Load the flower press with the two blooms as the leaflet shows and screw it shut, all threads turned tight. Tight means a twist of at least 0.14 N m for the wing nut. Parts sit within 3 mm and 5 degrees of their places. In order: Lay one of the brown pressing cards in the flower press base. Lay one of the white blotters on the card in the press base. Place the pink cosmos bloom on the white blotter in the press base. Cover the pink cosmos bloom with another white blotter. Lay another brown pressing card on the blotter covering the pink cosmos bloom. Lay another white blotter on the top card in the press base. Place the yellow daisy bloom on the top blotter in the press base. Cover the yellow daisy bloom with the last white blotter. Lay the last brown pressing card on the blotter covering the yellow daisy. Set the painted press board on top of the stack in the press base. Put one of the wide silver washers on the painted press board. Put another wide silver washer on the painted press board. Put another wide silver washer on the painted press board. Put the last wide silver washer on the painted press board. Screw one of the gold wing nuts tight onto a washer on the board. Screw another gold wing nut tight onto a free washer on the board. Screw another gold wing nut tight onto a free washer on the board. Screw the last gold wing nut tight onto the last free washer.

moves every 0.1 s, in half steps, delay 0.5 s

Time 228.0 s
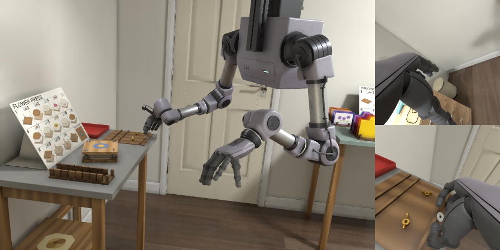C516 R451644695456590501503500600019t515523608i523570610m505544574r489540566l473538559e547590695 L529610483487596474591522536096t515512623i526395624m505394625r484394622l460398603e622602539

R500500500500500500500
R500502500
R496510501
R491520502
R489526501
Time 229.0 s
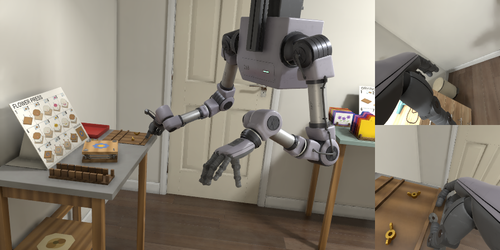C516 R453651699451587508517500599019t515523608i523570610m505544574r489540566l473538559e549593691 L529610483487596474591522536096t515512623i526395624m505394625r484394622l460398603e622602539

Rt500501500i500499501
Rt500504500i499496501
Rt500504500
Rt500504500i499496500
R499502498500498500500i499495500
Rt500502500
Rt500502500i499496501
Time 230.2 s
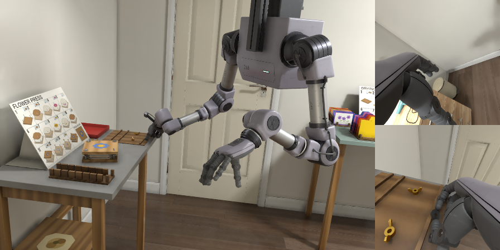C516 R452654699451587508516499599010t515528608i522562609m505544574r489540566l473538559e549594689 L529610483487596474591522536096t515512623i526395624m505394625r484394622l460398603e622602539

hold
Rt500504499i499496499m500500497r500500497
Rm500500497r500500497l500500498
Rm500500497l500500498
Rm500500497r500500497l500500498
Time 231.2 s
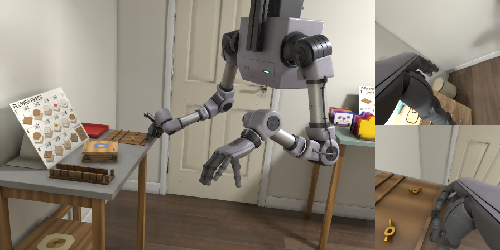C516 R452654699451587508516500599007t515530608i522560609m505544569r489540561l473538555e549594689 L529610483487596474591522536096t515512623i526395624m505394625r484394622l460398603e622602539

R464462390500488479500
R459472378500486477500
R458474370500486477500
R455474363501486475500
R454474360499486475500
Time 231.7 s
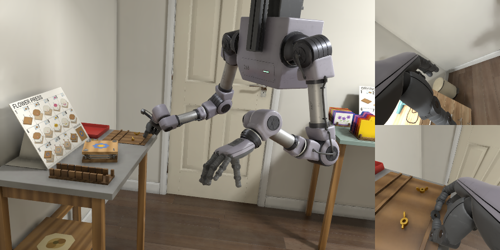C516 R450649693454589507514499599007t515530608i522559609m505544566r488541559l473539553e547595686 L529610483487596474591522536096t515512623i526395624m505394625r484394622l460398603e622602539

R455474358499486475500
R458476368500486477500
R459478374500486479500
R460478383500486479500
R467482397499488481500
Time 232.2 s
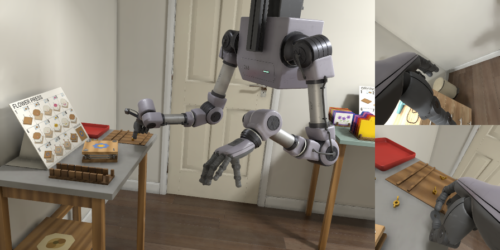C516 R440640658475597503501497600007t515530609i522559610m505545564r488542558l472540552e533602656 L529610483487596473591522536096t515512623i526395624m505394625r484394622l460398603e622602540

R477494425500492485500
R486506453498496491500
R492506477
hold
R500500500500500500500
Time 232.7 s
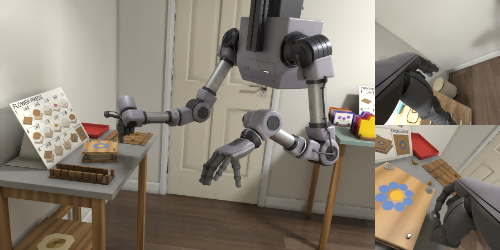C516 R430634625494600501488498599007t515530609i522559610m505545564r488542558l472540552e515593626 L529610483487595473591522536096t515512623i526395624m505394625r484394622l460398603e622602540

hold
hold
R496510501
R493520502
R493524504
R493522502
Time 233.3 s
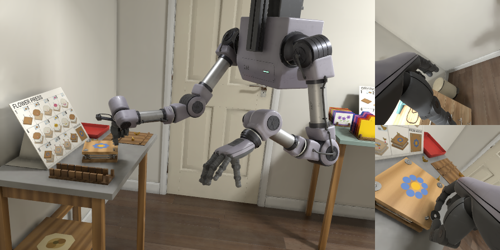C516 R427634616500600501485499599007t515530609i522559610m505545564r488542558l472540552e508586617 L529610483487596474591522536096t515512623i526395624m505394625r484394622l460398603e622602539

R496518501
R498516499
R500514500
R500512500t502504498i500497498
Rt501501500i500499500
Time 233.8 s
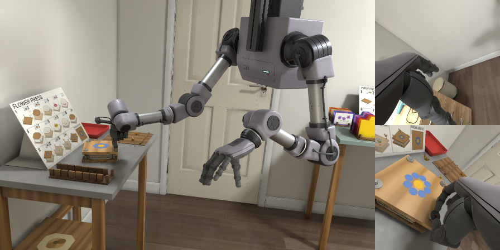C516 R426637616500600501485500599007t515530609i522559610m505545564r488542558l472540552e507585618 L529610483487596474591522536096t515512623i526395624m505394625r484394622l460398603e622602539

Rt500499500i500501500
hold
Rt499498500i500501500
Rt500497500i501504500m500499503r500499502l500499502
Rt500494500i501507500m500499505r500499505l500499504
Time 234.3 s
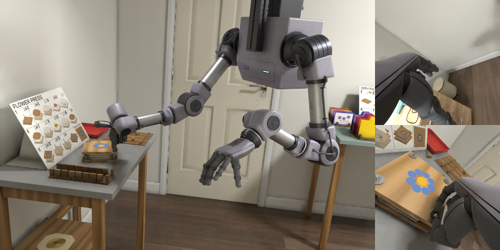C516 R426642616500600500485500599007t515530609i522559610m505545564r488542558l472540552e506584617 L529610483487596474591522536096t515512623i526395624m505394625r484394622l460398603e622602539

Rt501493501i501509500m500500506r500499506l500498505
Rt501496500m500500506r500499505l500499504
Rm500500505r500500503l500499503
Rt500500499r500500502l500500502
Rm500500502
Rl500500501
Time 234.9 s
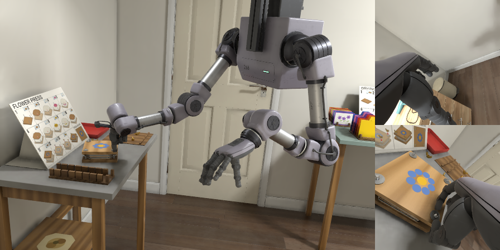C516 R426642616500600500485500599012t515527609i522563610m505544567r488541560l473539554e506584617 L529610483487596474591522536096t515512623i526395624m505394625r484394622l460398603e622602539

Rr500500501
hold
R500498500
R500486500
R500472500
R500464500
R500466500
R500480500
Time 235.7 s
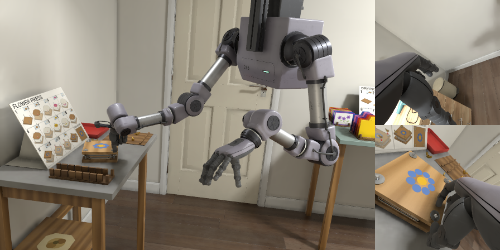C516 R426642616500600500485500599019t516523608i523570610m505544574r489540566l473538559e506584617 L529610483487596474591522536096t515512623i526395624m505394625r484394622l460398603e622602539

R500492500
hold
hold
hold
hold
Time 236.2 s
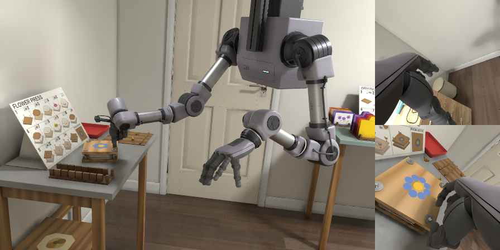C516 R426635616500600500485500599019t516523608i523570610m505544574r489540566l473538559e507585618 L529610483487596474591522536096t515512623i526395624m505394625r484394622l460398603e622602539

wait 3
Rt500500501i500502502m500500501
Rt500495508i501509510m500501512
Rt499482515i502522516m500510532
Rt500473514i502528512m500538547
Rt500471507i502523505m500559539
Rm500546520
Ri500505499m500527502
Rt500497499i500503499m500512499
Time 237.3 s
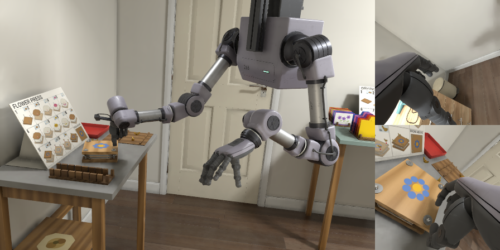C516 R426634616500600500485500599024t515520613i523575616m505544581r489540566l473538559e507585617 L529610483487596474591522536096t515512623i526395624m505394625r484394622l460398603e622602539

hold
R500500500500498500500t500504501i500501500m500498500
R499494510500492500500t500508501i500496500m500491500
R502488521500484500500t500511501i499492500m500488500
R504486538500476500500t500512500i499490500m500489500
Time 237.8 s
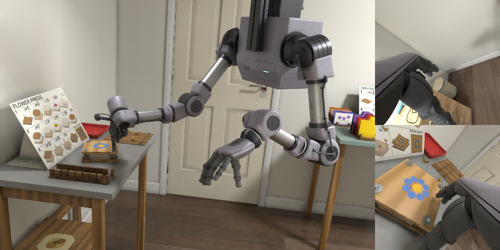C516 R426634616500600500485500599096t515489623i526603625m505600625r489540566l473538559e507585617 L529610483487596474591522536096t515512623i526395624m505394625r484394622l460398603e622602539

R507492550500468500500t500511500i499490500m500489500
R508496560500460500500t500511500i499490500m500489500
R510500569500452500500t500511500i499489500m500489500
R509502577500446500500t500512500i499489500m500489500
R510504584500444500500t500512500i499489500m500488500
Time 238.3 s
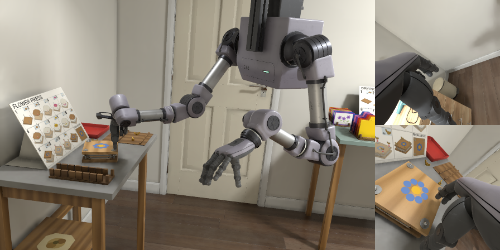C516 R426633619500600500477500597084t515497624i525598625m505595625r489540566l473538559e508587619 L529610483487596474591522536096t515512623i526395624m505394625r484394622l460398603e622602539

R510506590500440500500t500510500i499489500m500488500
R511506593500438500500t500509500i499489500m500493500
R511506593500436500500t500508500i500495500m500495500
R509506594500436500500t500502500i500495500m500497500
R509506594500436500500t500503500i500497500
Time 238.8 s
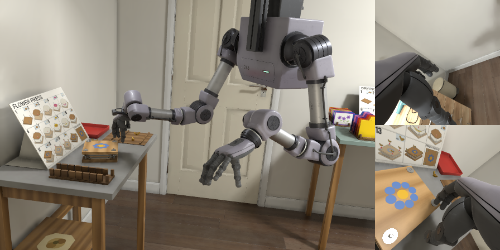C516 R428632636500600500441500581051t515514624i524581625m505579625r489540566l473538559e519597636 L529610483487596474591522536096t515512623i526395624m505394625r484394622l460398603e622602539

R509506592498438501500t500502499m500498499r500500499
R511506588498440499500t500499500i500499500m500499500r500499500
R511506586498444499500t499500500i500499500
R507510577498450499500t500504500i500497500m500498500r500500499l500500499
R508516569498454499500t500501500i500499500m500501500r500501500l500500501
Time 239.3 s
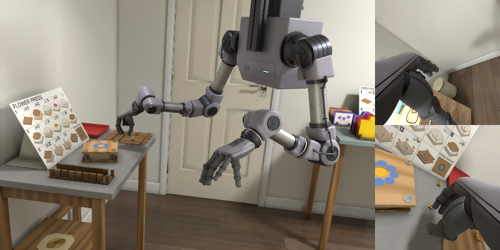C516 R430634660500600501407500536029t515525624i522569625m505568625r489540566l473538559e530597673 L529610483487596474591522536096t515512623i526395624m505394625r484394622l460398603e622602539

R507522558498460499500m500501500l500500501
R505526549498468499500i500501500r500500501l500500501
R501526534499480502500
R500524521499488502500l500500499
R502518509
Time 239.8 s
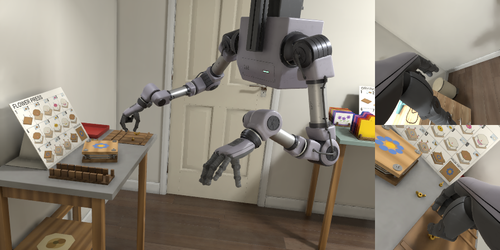C516 R433636681500600500401500486023t515528624i522566625m505566625r489540566l473538559e532572712 L529610483487596474591522536096t515512623i526395624m505394625r484394622l460398603e622602539

hold
hold
hold
R504508495
R507516491501502498500
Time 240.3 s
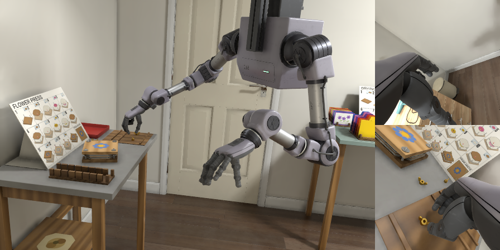C516 R434642690500600499406499465025t515527624i522567625m505567625r489540566l473538560e530562718 L529610483487596474591522536096t515512623i526395624m505394625r484394622l460398603e622602539

R509526490
R507530491502502499500
R504528495
R502524499
R500514500
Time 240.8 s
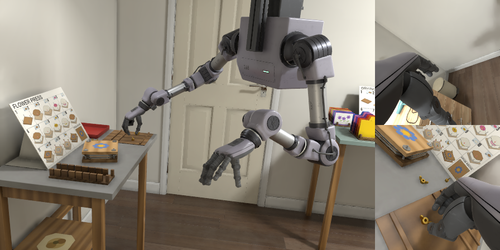C516 R434643690500600499406499465025t515527624i522567625m505567625r489540566l473538559e530564718 L529610483487596474591522536096t515512623i526395624m505394625r484394622l460398603e622602539

hold
Ri500501500
Rt500501500i500499500m500499500
Rt500504500i500496500m500495500
hold
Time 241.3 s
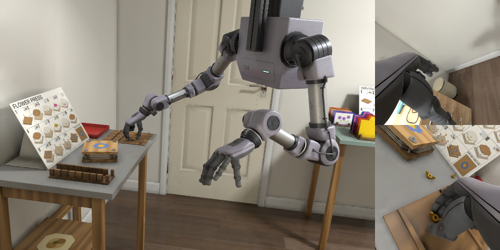C516 R436650688501600500406501466025t515527624i522566625m505567625r489540566l473538559e532572713 L529610483487596474591522536096t515512623i526395624m505394625r484394622l460398603e622602539

Rt500504500i500495500m500495500
Rt500503500i500495500m500495500
Rt500503500i500495500m500495500
Rt500503500i499495500m500495500
Rt500503500i499494500m500495500
Rt500504500i499494500m500495500
Rt500499500i499493499m500500499
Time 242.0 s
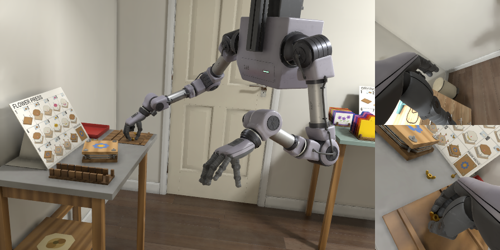C516 R435650688500600500406501466017t515530624i522563625m505562625r489540566l473538559e532572712 L529610483487596474591522536096t515512623i526395624m505394625r484394622l460398603e622602539

Rt500503499i500497499m500498499
Rt501509497i500497498m500497498r500500498l500500499
Rt501514496i500497498m500494498r500500497l500500497
Rt501511497m500495498
Rt500508498i500497499m500496498r500500497
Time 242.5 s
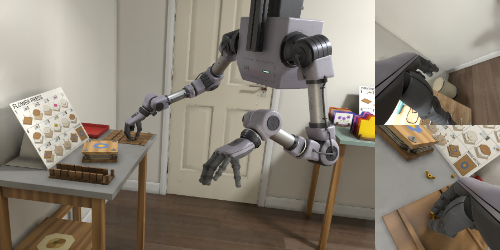C516 R435650688500600500406501466009t515533624i521557626m505557626r489540566l473538559e532572712 L529610483487596474591522536096t515512623i526395624m505394625r484394622l460398603e622602539

Ri500496499m500495498r500500497l500500498
Rt500507498i500497499l500500498
Rr500500497l500500498
Rl500501498
R501498498500498500500
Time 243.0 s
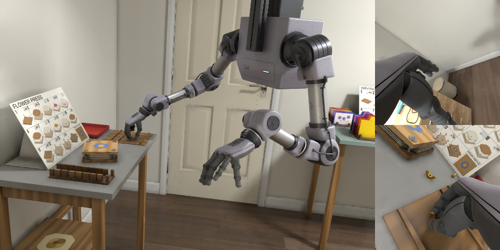C516 R436650688501600501406501466006t516535624i521555625m505556625r489540564l473538557e532572712 L529610483487596474591522536096t515512623i526395624m505394625r484394622l460398603e622602539

R496484491500492500500r500501498l500501498
R491468479500482500500
R484454462500466500500
R476450444500450500500r500501498l500501499
R471456432500440500500
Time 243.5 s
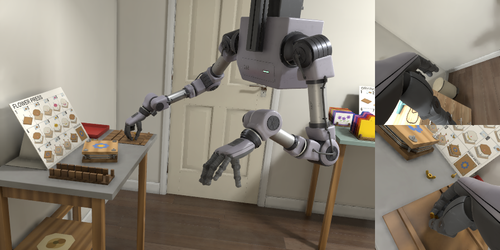C516 R436650688501600501406501466006t515534624i521555625m505556625r489540559l473538554e532572712 L529610483487596474591522536096t515512623i526395624m505394625r484394622l460398603e622602539

R468464422498432499500t500509497r500501499
R467468416499428498500t501510497i500496499m500494497r500501499l500501499
R467468412498424499500t501511497
R466468414498424499500i500495498
R468470420500428500500t500510497
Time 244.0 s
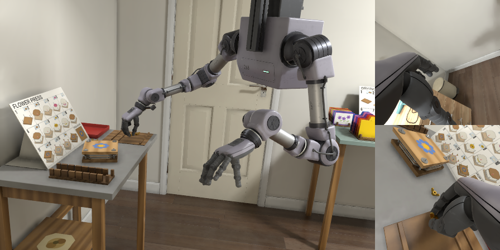C516 R432641679500600501419501441006t515534624i521555625m505556626r488542557l472539552e527568714 L529610483487596474591522536096t515512623i526395624m505394625r484394622l460398603e622602539

R471472425500434500500
R475478435501444498500
R482490451501458498500
R488500470502472501500
R496506486502486501500
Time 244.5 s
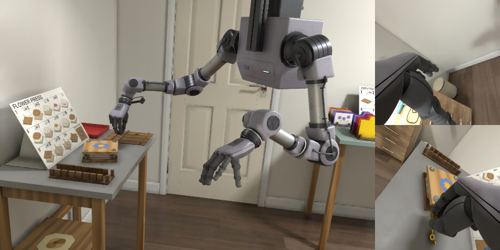C516 R424633658500600500472500404006t516535624i521555625m505556625r488543556l472540551e510576695 L529610483487596473591522536096t515512623i526395624m505394625r484394622l460398603e622602540

Rt500507498i500498500m500495498
hold
hold
R499500502500500500500i500497499
hold
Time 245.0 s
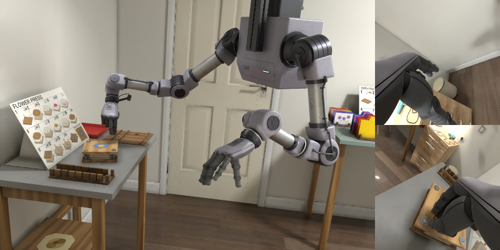C516 R419629645500600500510500400006t515535624i521554625m505556625r488543556l472540551e493576672 L529610483487595473591522536096t515512623i526395624m505394625r484394622l460398603e622602539

R504510501498496501500
R510520503495492503500
R512526503493492502500
R509526505493494502500
R506522502495496503500
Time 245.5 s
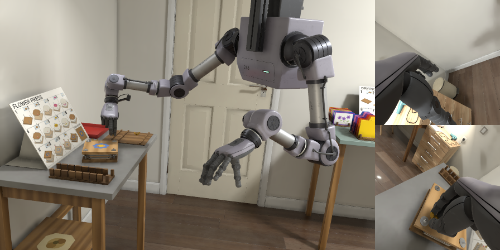C516 R419630644500600500512500401006t515535624i521555626m505556626r488543556l472540551e492576670 L529610483487596474591522536096t515512623i526395624m505394625r484394622l460398603e622602539

R502514501
R502508501
R500502500501504498500
R500502500502522499500
R500502500502546501500t500508498m500494497
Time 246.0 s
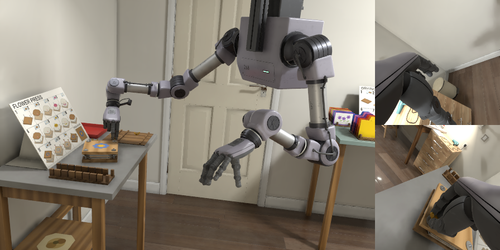C516 R420635645499600496517496402006t515535624i521555626m505556626r488543556l472540551e493576670 L529610483487596474591522536096t515512623i526395624m505394625r484394622l460398603e622602539

R500502500499572502500t500510497i500496498m500493496
R501502498500588500500
R501502498500584500500t502510497
R499500498498570501500m500492496
R500500500498542501500
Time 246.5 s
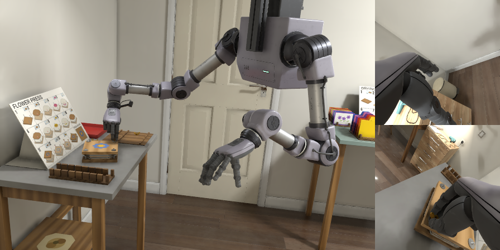C516 R420636645498600496508497400006t515535624i521555626m505556626r488543556l472540551e494577672 L529610483487596474591522536096t515512623i526395624m505394625r484394622l460398603e622602539

R500500500499518502500
hold
hold
Rt502507498i500497500m500494498
Rt501502499i500499500m500498499
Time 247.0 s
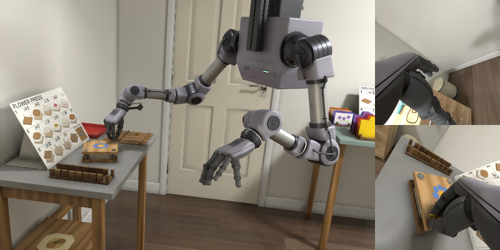C516 R420636644496600498445496417006t514535624i521555625m505557625r488543556l472540551e511585683 L529610483487596474591522536096t515512623i526395624m505394625r484394622l460398603e622602539

Rt500499500i500500499m500501500
Ri500501500
Rt500499500i500501500m500501500
Ri500501500m500501500
Rt500498500i500502500m500502500
Ri500502499
Rt500499500
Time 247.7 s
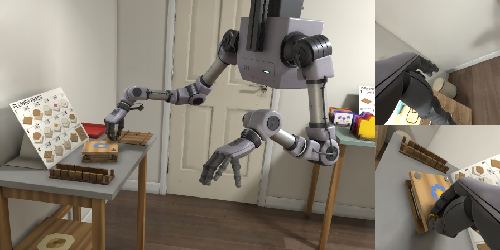C516 R420636644496600498442496419008t514534624i521555625m505558626r488543556l472540551e513586684 L529610483487596474591522536096t515512623i526395624m505394625r484394622l460398603e622602539

Rt500501500i500503500m500501500r500499503l500499503
R500500500501502498500t501501500r500498506l501498505
R499496498507516490500r500498508l501497506
R498492493514536481500i500501500r500498506l500498505
R496490493514560479500i500501500r500499504
R495494495513578483500r500500502l500500502
R494498498511592484500r500500502
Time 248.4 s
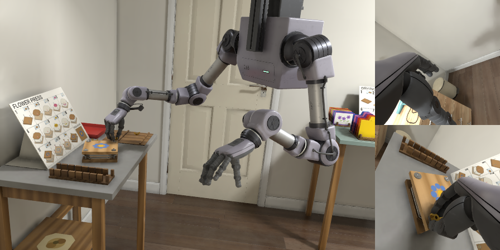C516 R420636644496600498442496419013t514532624i522559625m505561626r488542557l472540552e513586684 L529610483487596474591522536096t515512623i526395624m505394625r484394622l460398603e622602539

R492498500507602483500l500500501
R491500504503608488500m500499499
R494500507504610495500
R498502506502606499500
R498500506502610501500m500498499
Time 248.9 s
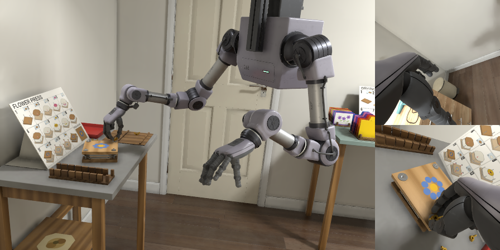C516 R420635644512599506412513453014t515532624i522561625m505562626r489540565l473537558e513590675 L529610483487596473591522536096t515512623i526395624m505394625r484394622l460398603e622602539

R498500508502610501500
R500500506502606501500
R501500504502594501500
R501498504502572499500t501501500
R499490502501508498500
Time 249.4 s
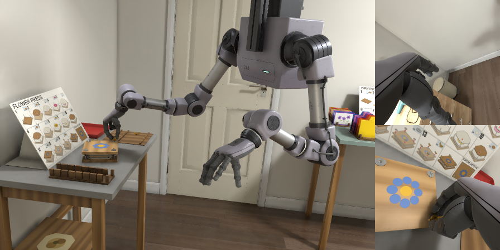C516 R419635644518598490412521544015t515532624i522561625m505563625r489540566l473537559e512594658 L529610483487596473591522536096t515512623i526395624m505394625r484394622l460398603e622602539

R499482498500444500500
R501482496500400500500
R502486494500384500500
R500490492498376499500m500501501
R502494492498374499500
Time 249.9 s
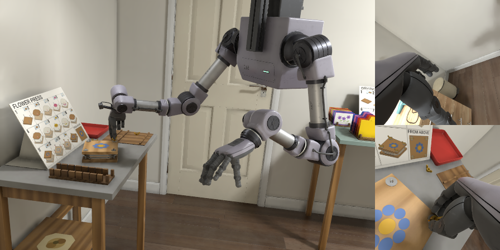C516 R419635645507598481469520593015t515531624i522561625m505562625r489540566l473537559e504590646 L529610483487596473591522536096t515512623i526395624m505394625r484394622l460398603e622602539

R504498495498376501500
R505500495498374501500
R505500497498376499500
R507498498498376499500
R506498500496376499500
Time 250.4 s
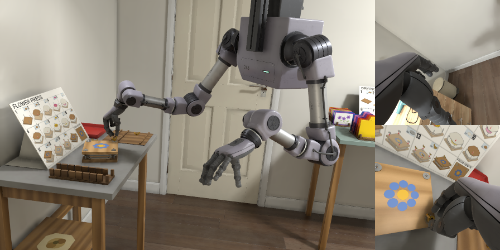C516 R419631644520598494407521531014t515532624i522561625m505561625r489540566l473537559e511593657 L529610483487596474591522536096t515512623i526395624m505394625r484394622l460398603e622602539

R506500500496374499500
R506498502496376499500
R505498504498376499500
R505500505498376499500
R503500503499384498500
